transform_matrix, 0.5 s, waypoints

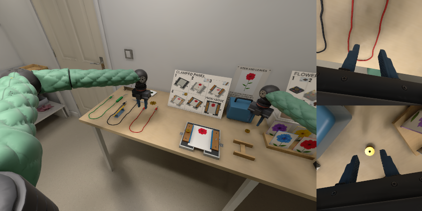R 966 -238 85, 0 0 -100, -45 -89 0, 44. L 756 443 137, 0 0 -100, 4 -100 0, 41. Base. Head 25 35. Camera 145 40 661, 74 35 -58, 42 -91 0
right matrix: 0.893 -0.450 0.001 0.966 -0.450 -0.893 -0.001 -0.238 0.002 0.001 -1.000 0.085; gripper: 0.044
left matrix: 0.999 0.042 -0.002 0.756 0.042 -0.999 0.001 0.443 -0.002 -0.001 -1.000 0.137; gripper: 0.041
base: 0.000 0.000 0.000
head: 0.437 0.612

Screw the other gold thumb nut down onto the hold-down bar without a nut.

right matrix: 0.893 -0.450 0.001 0.953 -0.450 -0.893 -0.001 -0.228 0.001 0.001 -1.000 0.015
left matrix: 0.999 0.042 -0.002 0.756 0.042 -0.999 0.000 0.443 -0.002 0.000 -1.000 0.137
